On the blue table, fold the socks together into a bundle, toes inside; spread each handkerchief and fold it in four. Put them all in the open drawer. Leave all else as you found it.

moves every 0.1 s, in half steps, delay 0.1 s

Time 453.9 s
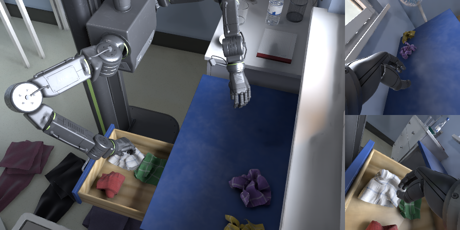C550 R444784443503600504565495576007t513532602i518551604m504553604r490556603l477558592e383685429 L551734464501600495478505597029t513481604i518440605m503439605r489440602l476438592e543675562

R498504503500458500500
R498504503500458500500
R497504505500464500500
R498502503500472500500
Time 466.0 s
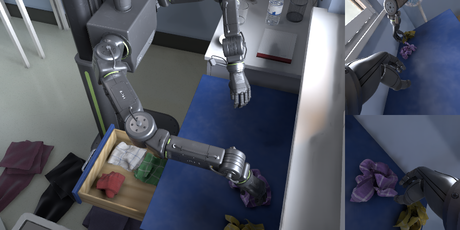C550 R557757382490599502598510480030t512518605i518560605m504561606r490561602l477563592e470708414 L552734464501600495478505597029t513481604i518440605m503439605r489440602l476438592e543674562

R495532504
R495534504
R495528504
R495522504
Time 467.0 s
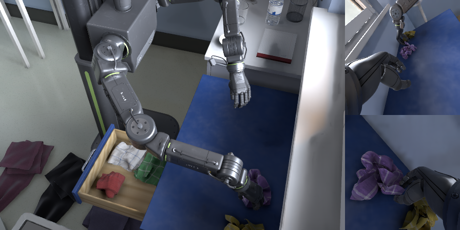C550 R556765382490599502598510480030t512518605i518560605m504561606r490561602l477563592e470712415 L551734464501600495478505597029t513481604i518440605m503439605r489440602l476438592e543674562

hold
Rt500506500i500495500m500494500r500495500l500496500
hold
Rt500506500i500494500m500494500r500495500l500496500
Rt500505500i500494500m500494500r500495500l500495500
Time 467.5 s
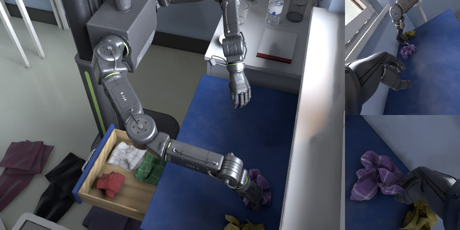C550 R556765382490599502598510480020t513523605i518556605m504556606r490557602l477559592e470712415 L552734464501600495478505597029t513481604i518440605m503439605r489440602l476438592e543674562

Rt500505500i500494500m500494500r500495500l500495500
Rt500505500i500494500m500494500r500495500l500495500
Rt500506500i500494500m500494500r500495500l500494500
Rt500506500i500494500m500494500r500495500l500494500
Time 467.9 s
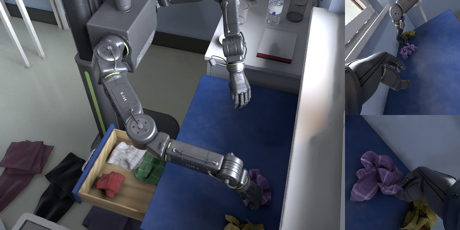C550 R556765382490599502598510480008t513528605i518550606m504549606r490551602l477554592e470712415 L552734464501600495478505597029t513481604i518440605m503439605r489440602l476438592e543674562

Rt500506500i500494500m500494500r500495500l500494500
Rt500506499i500495499m500495499r500495500l500494500
Rt500507498i500495499r500491500l500492500
Rt501515494i499491496m500495497l500493500
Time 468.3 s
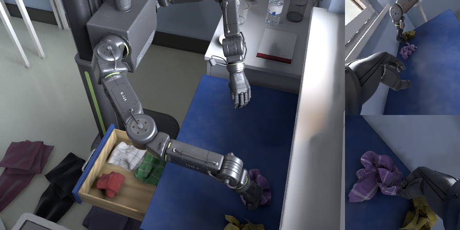C550 R556765382490599502598510480000t513533605i518544606m504543606r490545602l476546592e470712415 L552734464501600495478505597029t513481604i518440605m503439605r489440602l476438592e543674562

Rt502522490i499487494m500493496
Rt503522490
Ri498488495
Ri496490496m501494497
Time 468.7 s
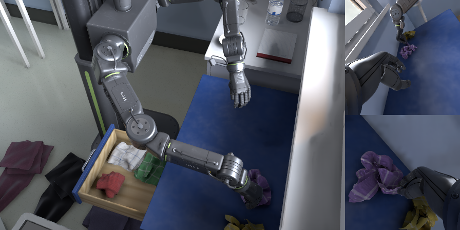C550 R556765382490599502598510480000t513537604i521542605m503542605r490539602l476540592e470712415 L552734464501600495478505597029t513481604i518440605m503439605r489440602l476438592e543674562

hold
Ri499488495
R497488505501500498500 L500498504499498502500
R498472508500500496500 L499494509499496506500
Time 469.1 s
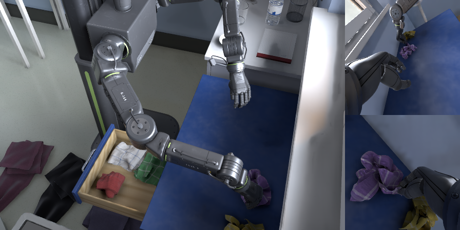C550 R556765382490599502598510480000t512538604i520542605m503542605r490538602l476540592e470712415 L552734464501600495478505597029t513481604i518440605m503439605r489440602l476438592e543674562

R498448511500498493500t502519491m501493497 L500492512498494511500
R498422515497498489500 L499488516497492517500
R497404520497498486500e469466478 L499486521495488520500
R494396525497498486500 L501484524494486522500
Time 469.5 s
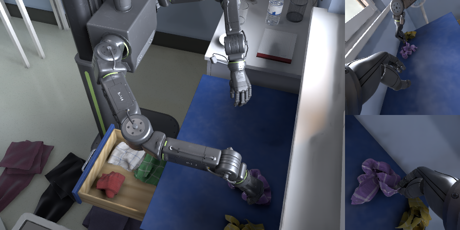C550 R556756383494600501598506481000t513539603i523541605m504543606r490538602l477540592e467710413 L552733465495600494474504597029t513481604i518440605m503439605r489440602l476438592e544675564

R494394529497496486500 L501482524494486525500
R493396534498496485500 L502480523493484526500
R492398535498496485500 L502478523492484528500
R490402539499496486500 L501478524489482529500
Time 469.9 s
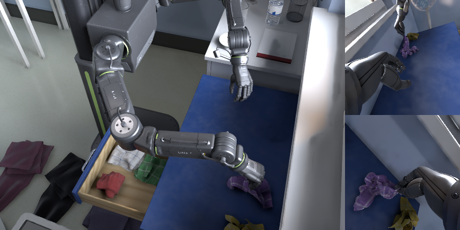C550 R556740387503600499598497483000t513539603i523541605m504543606r490538602l477540592e460704410 L552730469482598490465503594029t513481604i518440605m503439605r489440602l476438592e545676569

R487408544498496487500 L501478524489482529500
R488412547498494487500 L500478523488480528500
R485416547498494487500 L501478522488480528500
R484418549499494486500 L501478522488480528500
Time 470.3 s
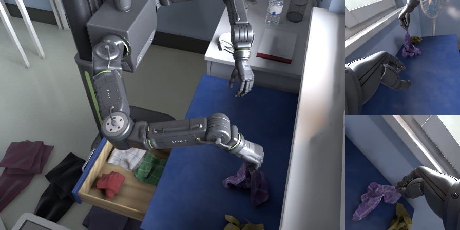C550 R554725394510599498598490485000t513539603i523541605m504543606r490538602l477540592e455700408 L552726472468593481455503589029t513481604i518440605m503439605r489440602l476438592e547678575

R482418552499496486500 L501478522486482527500e503508533
R481418554499494486500 L501478522486480527500
R480416556499494486500e480476495 L499478521484480526500
R479414557498494485500 L498478518484480526500
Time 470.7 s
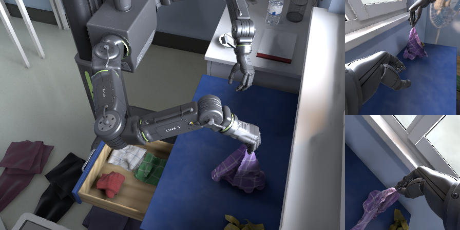C550 R552711402518598498598481488000t513539603i523540605m504543606r490538602l477540592e451698407 L551723475457585470445502584029t513481604i518440605m503439605r489440602l476438592e547679581

R477414561499494483500 L497480517484482526500
R476414562499494483500 L496480514485482524500
R474414561499494483500 L496482514485482521500
R471414562499494483500 L495482511485482521500
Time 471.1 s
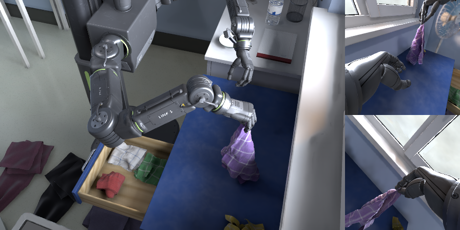C550 R549697412528596498596472492000t513539603i523540605m504543606r490538602l477540592e447694406 L551719476449575458436500577029t513481604i518440605m503439605r489440602l476438592e547680587

R469416566499494483500 L495482511484482518500
R468418567500494481500 L495482511484484518500
R465420568500494481500 L495484511483484516500
R464420567500494481500 L494484510484484514500
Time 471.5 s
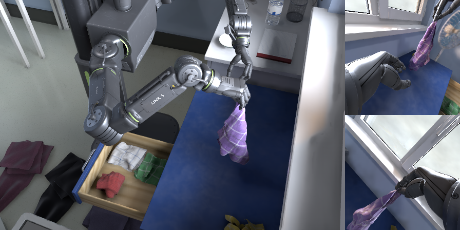C550 R544684422538593498593462495000t513539603i523540605m504543606r490538602l477540592e445691406 L551716478446565447429499570029t513481604i518440605m503439605r489440602l476438592e547680591

R466428563501494484500 L495486509485484512500
R470442552501496487500m500492496 L494488506488488509500e491470506
R479458539501496491500 L495492504491492506500e493478503
Re497490501
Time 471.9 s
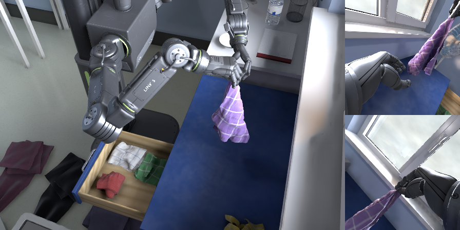C550 R539672431546589499589454497000t512539603i522540605m503543606r490538602l477540592e444689406 L550714478447557437423500564029t513481604i518440605m503439605r489440602l476438592e545676594

R494490510499498497500
R497496505
hold
hold
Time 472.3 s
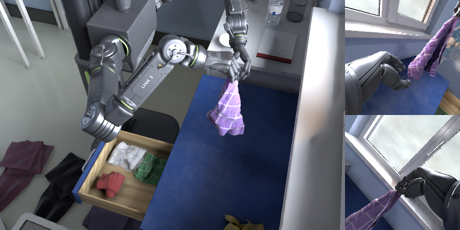C550 R538671433547588499588453498000t512539603i522540605m503543606r490538602l477540592e443688406 L550713478447556436423500563029t513481604i518440605m503439605r489440602l476438592e545675594

hold
hold
hold
hold
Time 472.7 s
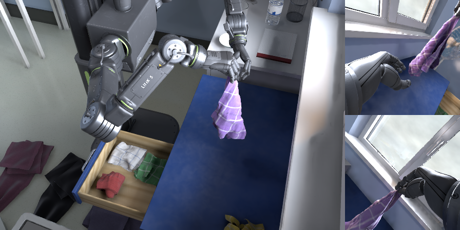C550 R538671433547588499588453498000t512539603i522540605m503543606r490538602l477540592e443688406 L550713478447556436423500563029t513481604i518440605m503439605r489440602l476438592e545675594

hold
hold
hold
hold
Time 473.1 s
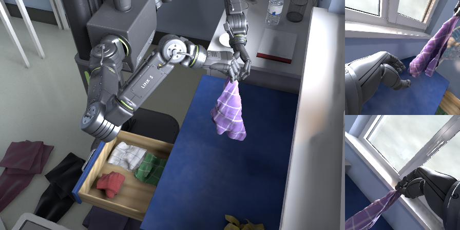C550 R538671433547588499588453498000t512539603i522540605m503543606r490538602l477540592e443688406 L550713478447556436423500563029t513481604i518440605m503439605r489440602l476438592e545675594

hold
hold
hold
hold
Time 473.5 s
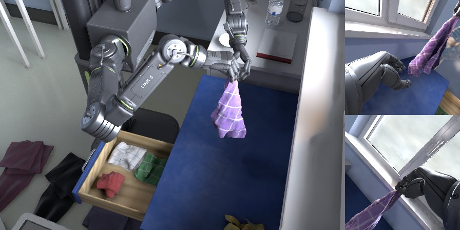C550 R538671433547588499588453498000t512539603i522540605m503543606r490538602l477540592e443688406 L550713478447556436423500563029t513481604i518440605m503439605r489440602l476438592e545675594

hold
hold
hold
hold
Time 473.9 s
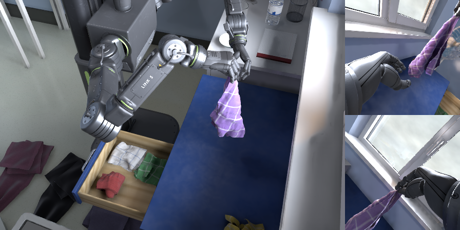C550 R538671433547588499588453498000t512539603i522540605m503543606r490538602l477540592e443688406 L550713478447556436423500563029t513481604i518440605m503439605r489440602l476438592e545675594

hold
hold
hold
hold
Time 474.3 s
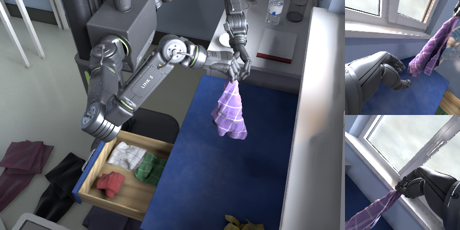C550 R538671433547588499588453498000t512539603i522540605m503543606r490538602l477540592e443688406 L550713478447556436423500563029t513481604i518440605m503439605r489440602l476438592e545675594

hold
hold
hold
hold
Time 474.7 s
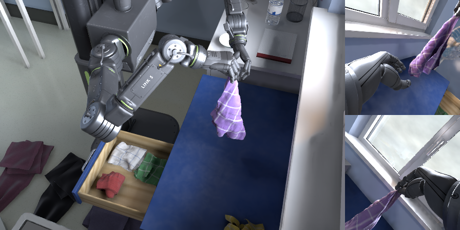C550 R538671433547588499588453498000t512539603i522540605m503543606r490538602l477540592e443688406 L550713478447556436423500563029t513481604i518440605m503439605r489440602l476438592e545675594

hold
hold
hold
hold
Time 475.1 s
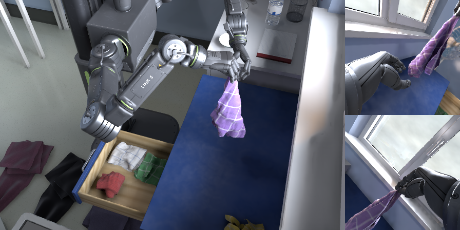C550 R538671433547588499588453498000t512539603i522540605m503543606r490538602l477540592e443688406 L550713478447556436423500563029t513481604i518440605m503439605r489440602l476438592e545675594

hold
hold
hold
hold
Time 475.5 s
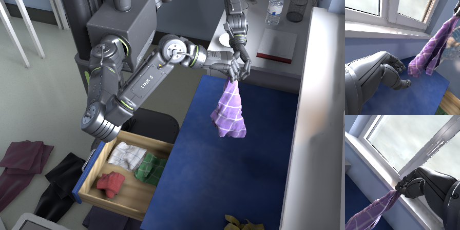C550 R538671433547588499588453498000t512539603i522540605m503543606r490538602l477540592e443688406 L550713478447556436423500563029t513481604i518440605m503439605r489440602l476438592e545675594

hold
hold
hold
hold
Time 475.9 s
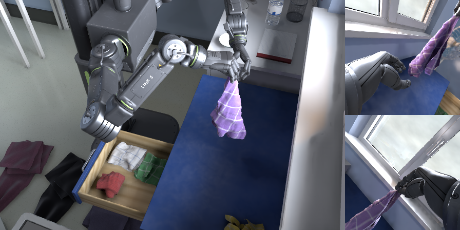C550 R538671433547588499588453498000t512539603i522540605m503543606r490538602l477540592e443688406 L550713478447556436423500563029t513481604i518440605m503439605r489440602l476438592e545675594

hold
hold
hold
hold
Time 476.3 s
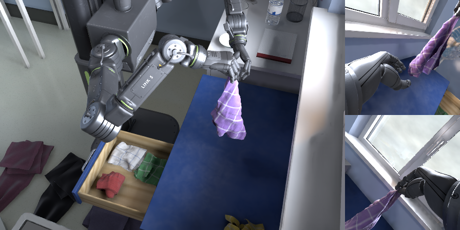C550 R538671433547588499588453498000t512539603i522540605m503543606r490538602l477540592e443688406 L550713478447556436423500563029t513481604i518440605m503439605r489440602l476438592e545675594

L494502487501502503500
L491504469504504505500
L487510445506508509500
L483514428510512511500
L480516417512514512500
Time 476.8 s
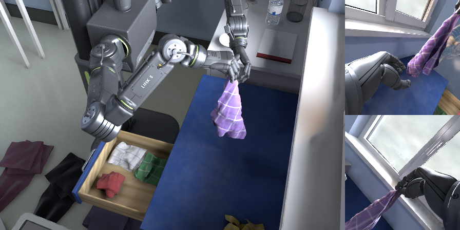C550 R538670433547588499588453498000t512539603i522540605m503543606r490538602l477540592e443688406 L549714474445556438424497565029t513481604i518440605m503439605r489440602l476438592e546677590

L480518415512516512500
L478518414512516512500
L479516416512514512500e493540397
L482514430510512511500e488528413
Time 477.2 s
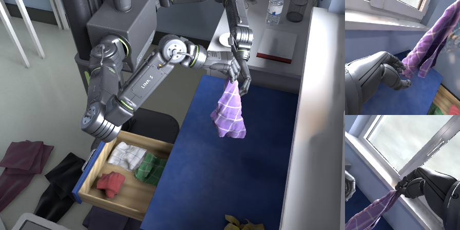C550 R538671433547588499588453498000t512539603i522540605m503543606r490538602l477540592e443688406 L546717460436556448431487571029t513481604i518440605m503439605r489440602l476438592e548686575

L486510447506508509500
L491506469
hold
hold
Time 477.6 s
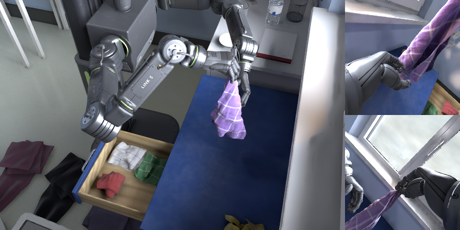C550 R538671433547588499588453498000t512539603i522540605m503543606r490538602l477540592e443687406 L543720450430555454436480574029t513481604i518440605m503439605r489440602l476438592e546690562

hold
hold
L491500499
L484504495
L476508493
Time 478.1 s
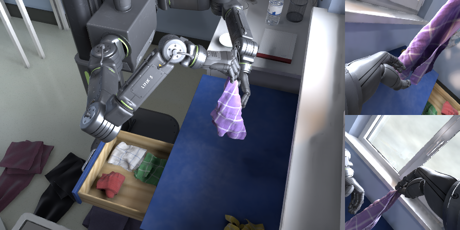C550 R538671433547588499588453498000t512539603i522540605m503543606r490538602l477540592e443688406 L543720449430554454436480574029t513481604i518440605m503439605r489440602l476438592e546690562

L470512488
L468514487
L469516486
L472514488
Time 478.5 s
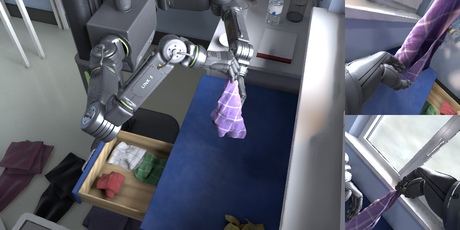C550 R538671433547588499588453498000t512539603i522540605m503543606r490538602l477540592e443688406 L539722447430554454436480574029t513481604i518440605m503439605r489440602l476438592e545689560

L479512492
L487508494
hold
hold
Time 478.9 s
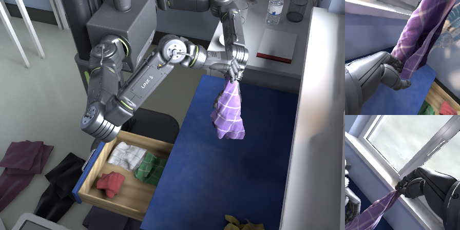C550 R538671433547588499588453498000t512539603i522540605m503543606r490538602l477540592e443687406 L535724445430555454436480574029t513481604i518440605m503439605r489440602l476438592e545689558

hold
hold
Lt500496500i500503500m500503500r500504500l500503500
Lt500495500i500504500m500504500r500505500l500504500
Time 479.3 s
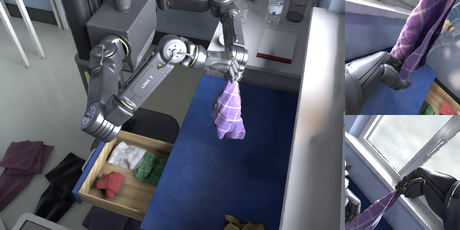C550 R538671433547588499588453498000t512539603i522540605m503543606r490538602l477540592e443687406 L535724445430555454436480574029t513481604i518440605m503439605r489440602l476438592e545690558

Li500504500m500504500r500505500l500504500
Lt500496500i500504500m500504500r500505500l501506500
Lt500496500i500504500m500504500r500505500l501506500
Li500504500m500504500r500505500l500506500
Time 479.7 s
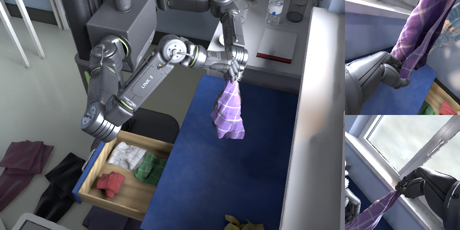C550 R538671433547588499588453498000t512539603i522540605m503543606r490538602l477540592e443687406 L535724445430555454436480574020t513477604i518444605m503444605r489445602l476443592e545690558

L498498503t500496500i500504500m500504500r500506500l500506500
Lt500496500i500504500m500504500r500506500l500506500
Lt500496500i500504500m500504500r500506500l500506500
Lt500496500i500505500m500504500r500506500l500506499
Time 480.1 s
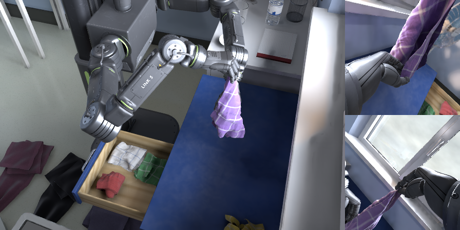C550 R538671433547588499588453498000t512539603i522540605m503543606r490538602l477540592e443687406 L535724445430554454436480574011t513472604i518449605m503449605r489452602l477451592e545689558

Lt500496500i500505500m500504500
Lt500496500i500505500m500504500
Lt500496500i500505500m500505500
Lt500495500i500505499m500505500r500504500l500504500
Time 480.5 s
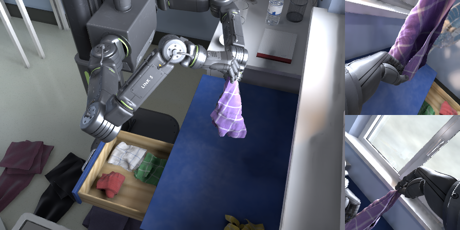C550 R538671433547588499588453498000t512539603i522540605m503543606r490538602l477540592e443687406 L535724445430555454436480574001t513468604i518455605m503453605r489458603l477456591e545689558

Lt500495500i500506499m500505500
Lt500494499i500506498m500505500
Lt500492499i499503499m500502500
Lt501487495i499507497m501503498
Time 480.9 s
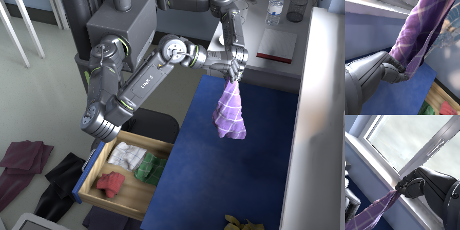C550 R538671433547588499588453498000t512539603i522540605m503543606r490538602l477540592e443687406 L535724445430555454436480574000t513467606i518457606m503458606r489461603l476460591e545689558

Lt502479492i498511496m501505497
Lt503473489i498515494m501508496
Lt503474489
hold
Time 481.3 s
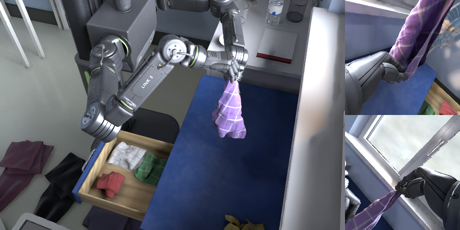C550 R538671433547588499588453498000t512539603i522540605m503543606r490538602l477540592e443687406 L535724445430555454436480574000t512464605i518457606m504458606r489462603l477460591e545689558

Li497515493m500508496
hold
Lm501508496
hold
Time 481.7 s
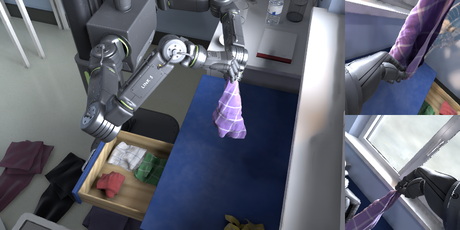C550 R538671433547588499588453498000t512539603i522540605m503543606r490538602l477540592e443688406 L535724445430555454436480574000t512462605i519456606m502460605r489462603l477460591e545689558

hold
hold
hold
Li498517493
hold
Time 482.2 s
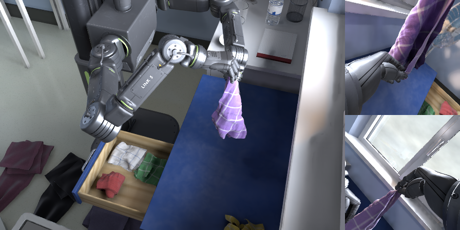C550 R538671433547588499588453498000t512539603i522540605m503543606r490538602l477540592e443688406 L535724445430554454436480574000t512462605i518456606m503461605r489462603l477460591e545689558

hold
hold
hold
hold
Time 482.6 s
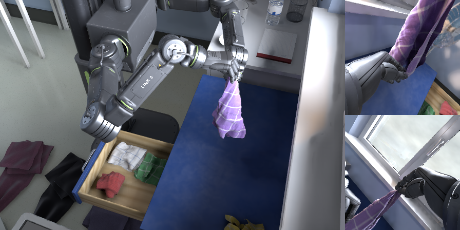C550 R538671433547588499588453498000t512539603i522540605m503543606r490538602l477540592e443688406 L535724445430555454436480574000t512462605i517456606m503461605r489462603l477460591e545689558

hold
hold
hold
hold
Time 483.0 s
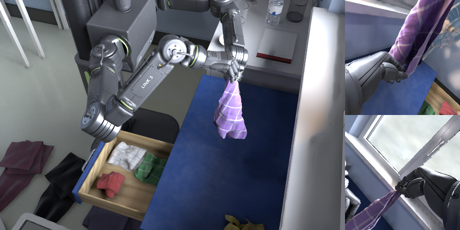C550 R538671433547588499588453498000t512539603i522540605m503543606r490538602l477540592e443688406 L535724445430555454436480574000t512462605i517456606m503461605r489462603l477460591e545689558

hold
hold
hold
hold
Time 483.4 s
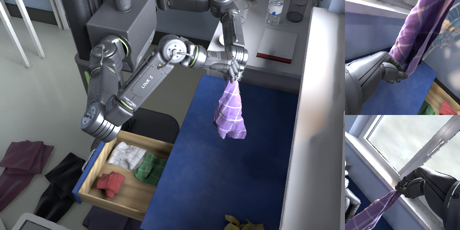C550 R538671433547588499588453498000t512539603i522540605m503543606r490538602l477540592e443688406 L535724445430555454436480574000t512462605i517456606m503461605r489462603l477460591e545689558

hold
R496502502 L506496513501500494500
R493506503501500503500 L515492526504498486500
R492514505501500506500 L526488542506498478500
R491518504503500507500 L533484553509496470500e501438536
